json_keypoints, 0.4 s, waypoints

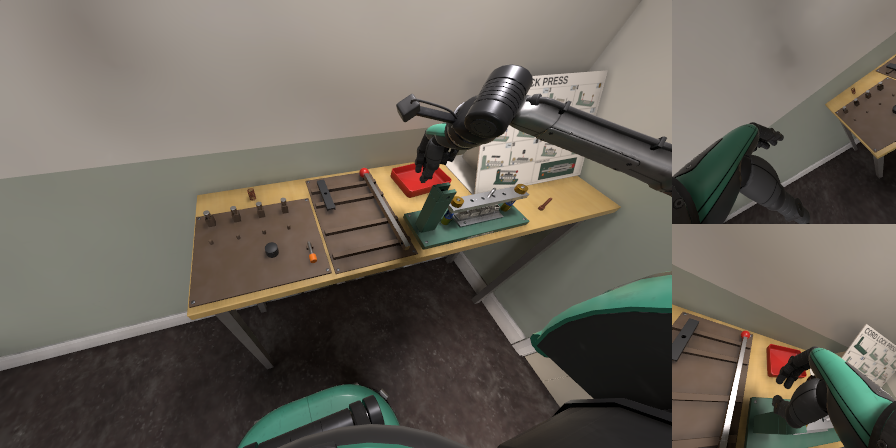R 475 -344 160, 1 0 -100, 91 -42 1, 16, tips 16 33 123, 23 64 124, 6 65 124, -10 40 65, -21 39 58. L 351 349 370, 0 0 -100, -100 0 0, 96, tips 15 12 123, 21 -106 124, 4 -106 125, -13 -107 122, -28 -104 102. Base. Head -18 42. Camera 144 -26 479, 60 -23 -77, -31 -95 5
{"right": {"points": [473.4, -344.0, 279.5, 458.2, -336.3, 159.3, 491.2, -351.7, 159.7], "thumb": [15.8, 32.9, 122.6], "index": [23.0, 63.7, 124.3], "middle": [6.1, 64.8, 123.9], "ring": [-10.0, 40.1, 64.9], "little": [-21.1, 39.3, 58.4]}, "left": {"points": [351.5, 349.1, 490.1, 293.5, 348.8, 370.2, 409.5, 348.7, 370.1], "thumb": [15.1, 12.0, 123.1], "index": [21.1, -105.7, 124.2], "middle": [4.0, -106.2, 125.3], "ring": [-12.5, -106.9, 121.5], "little": [-28.1, -104.4, 102.2]}, "base": [0.0, 0.0, 0.000], "head": [-0.315, 0.734]}

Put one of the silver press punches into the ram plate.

{"right": {"points": [530.3, -203.7, 245.1, 508.7, -195.9, 125.0, 552.7, -211.0, 125.1], "thumb": [15.2, 25.8, 124.1], "index": [23.6, 67.9, 125.6], "middle": [6.1, 67.6, 125.1], "ring": [-9.8, 40.2, 66.6], "little": [-20.9, 39.3, 60.2]}, "left": {"points": [351.3, 349.6, 490.2, 293.2, 349.2, 370.2, 409.2, 349.1, 370.1]}, "base": [-0.1, 0.0, 0.000]}
